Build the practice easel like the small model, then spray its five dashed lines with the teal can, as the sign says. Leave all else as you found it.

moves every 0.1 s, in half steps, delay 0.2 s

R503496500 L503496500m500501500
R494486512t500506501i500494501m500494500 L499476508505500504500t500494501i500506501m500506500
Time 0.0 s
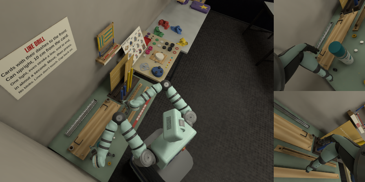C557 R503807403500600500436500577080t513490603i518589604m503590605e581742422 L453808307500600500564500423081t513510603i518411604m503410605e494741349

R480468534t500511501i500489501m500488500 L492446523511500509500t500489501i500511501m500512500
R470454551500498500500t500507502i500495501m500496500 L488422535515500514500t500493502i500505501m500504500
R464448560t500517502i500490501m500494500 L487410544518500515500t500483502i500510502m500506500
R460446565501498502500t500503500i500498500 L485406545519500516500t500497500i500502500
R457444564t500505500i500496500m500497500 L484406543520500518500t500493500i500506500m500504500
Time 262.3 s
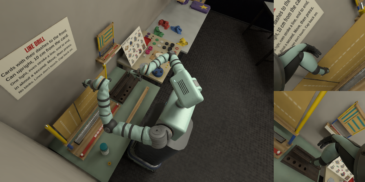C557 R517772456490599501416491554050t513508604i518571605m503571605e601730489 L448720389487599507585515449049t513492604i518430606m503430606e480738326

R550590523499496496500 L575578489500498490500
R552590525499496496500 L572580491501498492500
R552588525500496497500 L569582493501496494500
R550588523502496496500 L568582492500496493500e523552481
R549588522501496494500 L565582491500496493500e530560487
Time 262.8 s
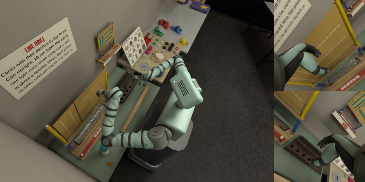C557 R529795462493600501415494552050t513508604i518571605m503571605e614736488 L466740386491599507586511451050t513492604i518430606m503430606e480744313

R548588520 L563584492501498494500
R549588522500498497500 L560586492501498494500
R550586523500496497500 L559586493
R549588522499496496500 L554588494500498497500
R549588522499496496500e514530485 L553590495499496496500
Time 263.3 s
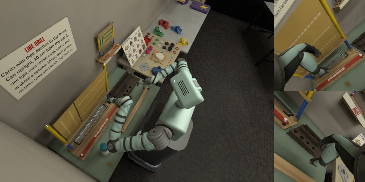C557 R542820469496600501413496549050t513508604i518571605m503571605e625743485 L483764385496600508588508454050t513492604i518430606m503430606e489759309

R544584521500498497500e509532484 L551592496e551554482
R536580516500498497500 L547592497e548544478
R526570509 L542592497500500497500e534528476
R512556504 L538596498498498497500e525518480
R504534499 L530598498e520514486
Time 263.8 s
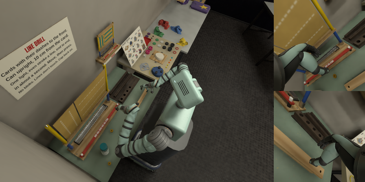C557 R555845475500600500411500546050t513508604i518571605m503571605e629751480 L498789385498600507589505456050t513492604i518429606m503430606e502774303

R502510499 L527598500498500497500e515510490
L523600501496502498500e512510499
L519600503e512510506
L518600505497502500500e514512512
L517600503497502500500e515512519
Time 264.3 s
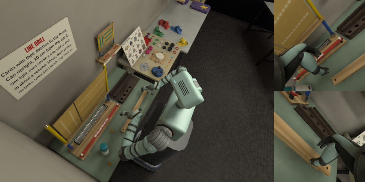C557 R557854476500600500411500545050t513508604i518571605m503571605e628757477 L506818385500600504590502456050t513492604i518429606m503430606e507778300

L517594503497500500500e515512521
L514588502497500500500e516512523
L509574499e514510520
L506556498
L502534499
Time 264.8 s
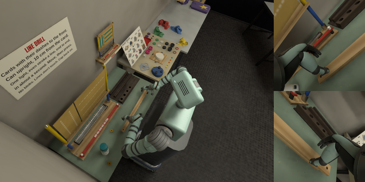C557 R557854476500600500411500545050t513508604i518571605m503571605e628757477 L510846387500600501589501455050t513492604i518429606m503430606e512782306

L500512497
hold
hold
hold
hold
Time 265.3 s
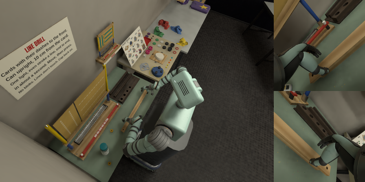C557 R557854476500600500411500545050t513508604i518571605m503571605e628757477 L511854387500600501589501455050t513492604i518429606m503430606e514783308

L499498498
R499496498 L497498500
R497496500
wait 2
R502498499 L502500499
R504510502 L502510503499502498500
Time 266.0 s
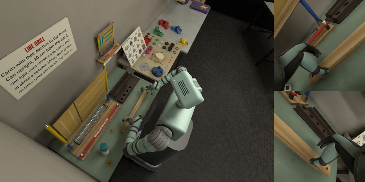C557 R556854476500600500411500545050t513508604i518571605m503571605e628757477 L511854387500600501589501455050t513492604i518429606m503430606e514783308

R503524505 L505522507
R503530505 L503528505
R503530500 L501528502
R502528499 L502524499
R500524497 L500522497e502500513
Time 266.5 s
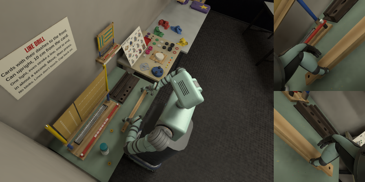C557 R557859477500600500411500545050t513508604i518571605m503571605e627761475 L511859388500600500589500454050t513492604i518429606m503430606e515784311

R499512496 L500512497500500500500
hold
L500498497
Rt500504500i500497500m500497500 Lt500496500i500502500m500503500
Rt500506500i500495500m500495500 Lt500494500i500504500m500505500
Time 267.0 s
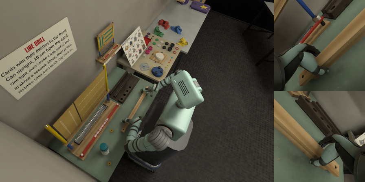C557 R557864477500600500411500545050t513508604i518571605m503571605e626765472 L511864388500600500589500454050t513492604i518429606m503430606e516784314

Ri500495500 Li500504500m500505500
Rt500505500i500495500m500495500 Lt500495500i500505500m500505500
Rt500504500i500495500m500495500 Lt500496500i500505500m500506500
Rt500499500i500495500m500495500 Lt500496500i500505500m500506500
Ri500495500m500495500 Lt500501500i500506500m500506500
Ri500495500m500495500 Li500506500m500501500
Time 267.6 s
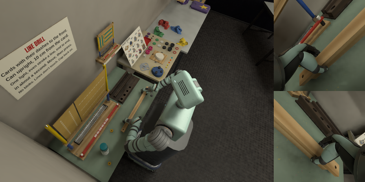C557 R557864477500600500411500545037t513514604i518564605m503564605e626765472 L512864388500600500589500454037t513486604i518435606m503436606e516784314

Ri500495500m500495500 Li500506500
Ri499500500m500495500 Lt500498500i500502499m500502499
Rt500511499i500496499m500498499 Lt501487498i500506498m500505498
Rt501522496i500490497m500496498 Lt502476495i500512496m500508497
Rt502530492i500484495m500494497 Lt502471492i499517495m500510497
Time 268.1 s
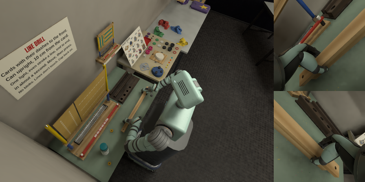C557 R557864477500600500411500545034t513512604i518558605m503558605e626765472 L511864388500600500589500454034t513487604i518441606m503440606e516784314

Rt502527493m501492497
Rt502527493i499482495m501490497 Li499518495m500511497
hold
Rt502526492i499482494
R500492497 L500492497
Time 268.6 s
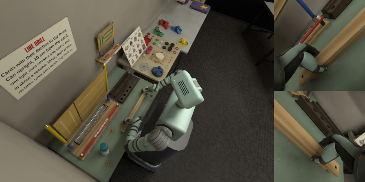C557 R557864477500600500411500546030t513516604i518558605m504559605e626765472 L511864388500600500589500454029t512484605i517442605m503442605e516784314

R502470499 L500472497
R499446498 L499448498
R494428499 L493430497e480490478
R484416499 L484418499e475486478
R471408501501500502500 L470410502501500502500e472480481
R459402504504500502500 L458408503502500503500e467476484
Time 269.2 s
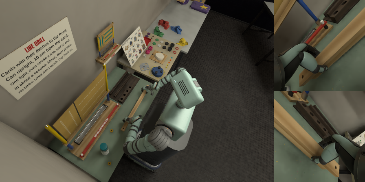C557 R556854477500600501411500546029t513516604i518557605m504558605e628758477 L511855388500600500589500454029t513484605i517443605m503442605e513783310

R452400504504500502500 L452408504504500502500e464474486
R451402503502500503500 L450410506504500502500e463472489
R452398502502500503500 L451408503502500503500e464470491
R452398497504498502500 L451406500502500503500e465468492
R451402493502500503500 L451406496502500503500e463466489
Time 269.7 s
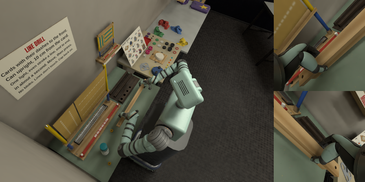C557 R545829479498600503411497546029t513516604i518557605m504558605e625743485 L499830390499600503589502454029t512484605i518443605m503442605e504776305

R450404488502500503500 L449408490502500503500e465462488
R450406484502500503500 L448408485502500503500e465458485
R449408480501500504500 L447406481501500504500e464454484
R448410475501500504500 L450408477501500504500e467454481
R450410474501500504500 L448406475501500504500e468450479
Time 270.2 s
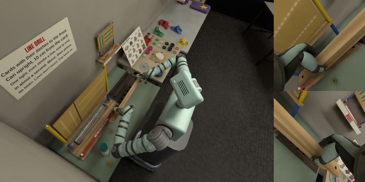C557 R531803477496600505411494546029t513516604i518557605m504558605e618731489 L485805389496600505589506454029t512484605i517443605m503442605e494766302

R451412471501500504500t503527492 L449406472501500504500e470444477
R450414467501500504500 L449408470501500504500e473442475
R449414465499500506500 L448408468501500504500
R450414464500500507500 L447408466499500506500
R451416461e443474499 L449408465499500506500
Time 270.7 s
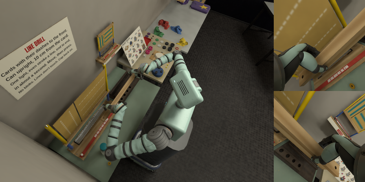C557 R517779470492600506412490546029t513515604i518557605m504558605e607725490 L470780382492600506588510454029t512484605i517443605m503442605e486752295

R451418461499500506500e437470493 L450410464499500506500
R450418460499500506500 L449410462499500506500
R450418460499500506500 L450410460501500504500
R451420458500500507500 L450410460501500504500
R450420457 L450412460499500506500
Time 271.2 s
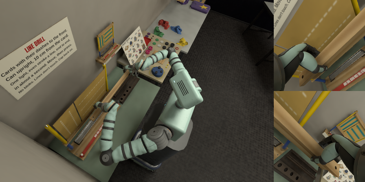C557 R502757461487599505412486546029t513515604i518557605m504558605e591718489 L455756373487599505587514453029t512484605i517443605m503442605e482735287

R450420457502502506500 L450412460499500506500
R451420454500502507500 L450414457502500506500
R451422451500500507500 L451416454502500506500
R450422450502500506500 L450420452502500506500
R449424445503500508500 L449424448502500506500
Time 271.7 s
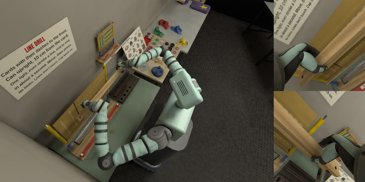C557 R487736449483598506414482547029t513515604i518557605m504558605e573709483 L440732361483598505586518453029t512484605i517443605m503442605e482722280

R450430440503500508500 L449432441502500506500t503472491i500516495
R452440428506500508500 L451450430506502508500e513496476
R454450420510500508500 L451470422510500508500e515510472
R449464433509500506500 L445486436509500506500
R445478460506500505500 L444496461505500504500
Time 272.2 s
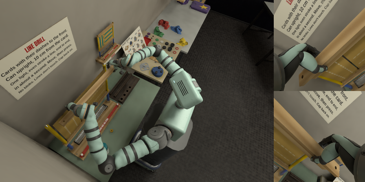C557 R473717433478597509415476546029t513515604i518557605m504558605e556698469 L425714345477597509585524453029t512484605i518443605m503442605e485715274

R448492495503500505500 L448502495502500503500
R456502521 L456504524
R471504525 L471504528
R485502518 L485502520
R497500507501500502500 L499500508
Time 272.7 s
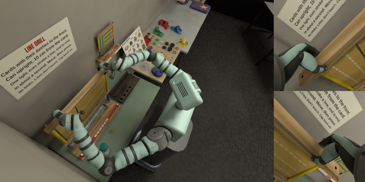C557 R458712424475596514416471545029t513515604i518557605m504558605e545696455 L410713337475596514584529454029t512484604i518443605m503442605e483718277

L506500501500500500500
R505496497
hold
R502500503 L503500505499500498500
R502510510498500497500 L505508511497500495500
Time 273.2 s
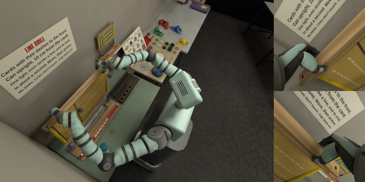C557 R455713426475596515416471545029t513515604i518557605m504558605e544697454 L407713339474596514584529454029t512484604i518443605m503442605e482719279

R502516513495498493500 L506516513495498493500
R498512511497498495500 L501514512497498495500
R494504509 L495506511498500497500
R491500509 L492502510
R490498510500500500500 L491500511
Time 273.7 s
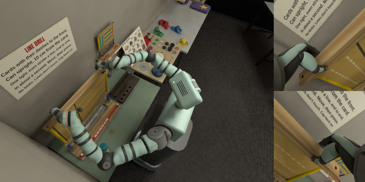C557 R454716428478597512414475545029t513515604i518557605m504558605e544698454 L407715340477597512585526454029t512484604i518443605m503442605e482719281

R490498510 L491500511
R490498510 L491500511
R492498510 L494500512
R496498508 L495498511
R497498507499500498500 L499500508499500498500
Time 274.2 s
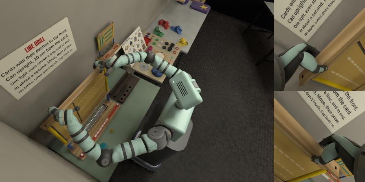C557 R450716430478597512414475545029t513515604i518557605m504558605e542698452 L403716342478597512585525454029t512484604i518443605m503442605e480718285

R499498506497500495500 L500502507497500495500
R501500502493500490500 L502502506492500489500
R501500502491500484500 L503500505490500482500
R501500502490500482500 L503500505489500481500
R504502502490500482500t504528492i499484495 L503502505489500481500
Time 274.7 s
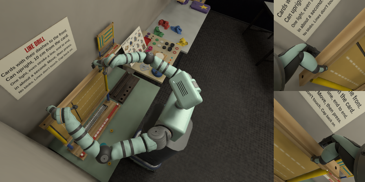C557 R449717431483598509413480546029t513515604i518557605m504558605e541698450 L401717343483598509586520453029t512484604i518443605m503442605e478717289

R504502502490500482500 L503502505490500482500
R504500502491500484500 L505502504491500484500
R504500499 L505500504493500490500
R506498498499500498500
R507496500 L507498503
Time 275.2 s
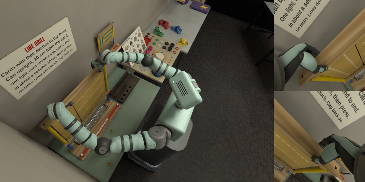C557 R448718431500600500412500547029t513516604i517557605m504558605e538697442 L401718343500600501588501453029t512484604i518443605m503442605e476710298

R507496500500500500500
R506496501
hold
R506498501 L507500503
R506506501499500498500 L507508503498500497500
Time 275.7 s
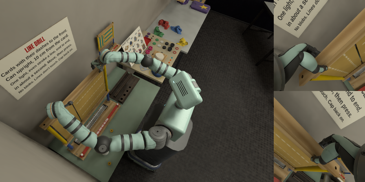C557 R449718431501600500412501547029t513516604i517557605m504558605e538696441 L401718343501600500588499453029t512484604i518443605m503442605e476710299

R506512501497500495500 L507516503495500493500
R506514501 L505518504
R506514501t503521495i500487497m500493498 L505516504t503479494i499512496m501508497
R506508501t501507499i500496499m500498499 L507508503t501493499i499504499m500503499
R506500501500500500500t500499500i500501500m500501500 Lt500501500i500499500m500499500
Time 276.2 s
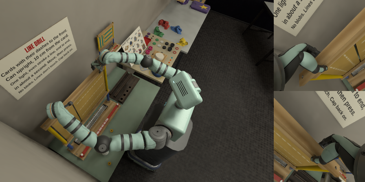C557 R449721431504600498412504547029t513516604i517557605m504558605e537698441 L401722343504600498588496453029t512484604i518443605m503442605e476711299

Rt500499500m500501500 Lt500501500i501499500
Rt500498500i500502500m500502500 Lt500501500i501498500m500498500
Rt500498500i500502500m500502500 Lt500502500i500498500m500497500
Rt500496500i500506500m500506500 Lt500504500i500493500m500493500
Rt500492500i500511500m500511500 Lt501508500i500489500m500489500
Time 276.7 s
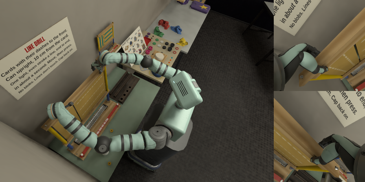C557 R449722431504600498412504546034t513513605i517560605m504560605e537698441 L402722343504600498588496452034t512487604i518441605m503440605e476711299

Rt500494500 Lt501506500i500490500
Rt500497500 Lm501494500
Lt500501500
hold
R506492501 L506492501t500499500
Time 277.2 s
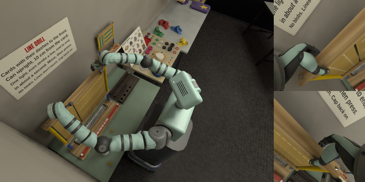C557 R449722431504600498412504546052t513506605i517571605m504571605e537698441 L402722343504600498588495453052t513494605i518429605m503429605e476712299

R506472501 L506470501
R510450500 L510446503
R531440495 L527430510
R556442490 L547424518
R580456485e532480560 L571432528498502501500
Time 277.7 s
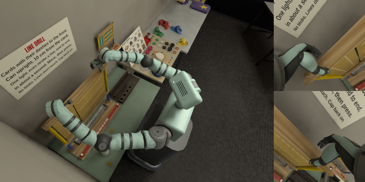C557 R450715431504600498412504546052t513507605i517571605m504571605e537695439 L403715344504600498588495453052t513493605i518429605m504429606e476708301

R596476484 L587444534
R599506484 L595468538500504500500
R589536484 L597496537500508500500
R561564489 L588530531502510499500
R534586496499498498500 L579560525500510497500
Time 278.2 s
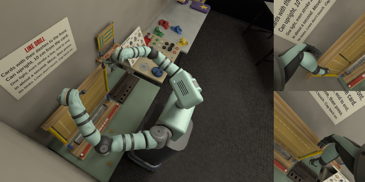C557 R472710426503600499411503546052t513507605i517571605m504571605e547691456 L423702352502600497587497450052t513493605i518429605m504429606e477702297

R520598498 L567578522500512497500
R516600499500498500500 L559586518500512497500e504556471
R517598500e504536512 L555590515500512497500e507562475
R520598501500498500500e507570517 L552594515500512497500e510564473
R522596500e506588513 L550594509500512497500e513564476
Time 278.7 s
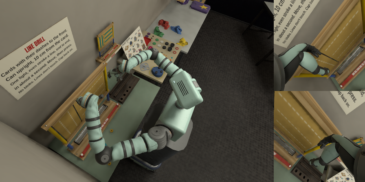C557 R479735425503600499411503545052t513507605i517571605m504571605e552703466 L442721358502600497581497442052t513493605i518429605m504429606e479713287

R522596500501498502500 L548594506500510497500e515564480
R520598501501498502500 L548594503500508497500e520564476
R517596500 L548592498502508499500e524564476
R517596500500498500500 L547592494502508499500e529562472
R519598499 L548594488500506500500e535564473
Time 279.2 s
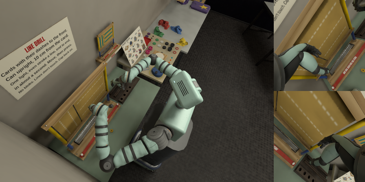C557 R484763425502600500410502544052t513507605i517571605m504571605e555721470 L455747360503600497575496435052t513493605i518429605m504429606e483730279

R519596499500498503500 L550592487500506500500e539564472
R519596499500498503500 L548590486500506500500e542558473
R519598499501498502500 L547590484500506500500e548560474
R517596500501498502500 L549590483
R517596500500498503500 L549590480500504500500
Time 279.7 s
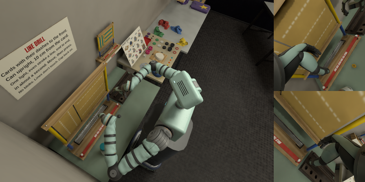C557 R488791425501600499409501542052t513507605i517571605m504571605e560739470 L467774356502600498571497430052t513493605i518429605m504429606e494747271

R517598500500498503500 L548590478
R514596500e516546481 L547590477501502502500
R513592501501498502500e511540480 L549588476501504502500
R509576499e507534478 L548588474
R503556498e502524482 L548590474500502500500
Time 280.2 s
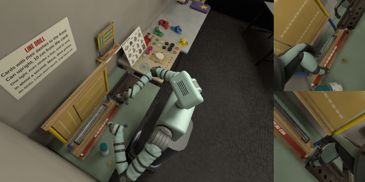C557 R492818424500600500409500540052t513507605i517571605m504571605e565754466 L480800351502600499569498428052t513493605i518429605m504429606e510761263

R500526500e499512488 L549588473501502502500
R501506502 L548588471501502502500
L548586471
L547586472501502502500
L540574474
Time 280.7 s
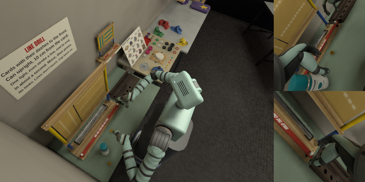C557 R492829424500600500408499540052t513507605i517571605m504571605e566759462 L493825343501600499567499426052t513493605i518429605m504429606e529768257

L534558479
L521532488
L508508497
hold
hold
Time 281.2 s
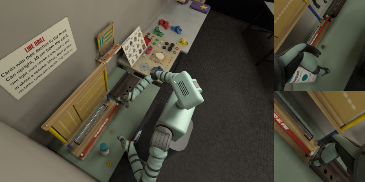C557 R492829424499600500408499540052t513507605i517571605m504571605e566759462 L501841337500600500567500425052t513493605i518429605m504429606e541772256

R503498500
hold
R504498502 L502496503
R504498502
hold
hold
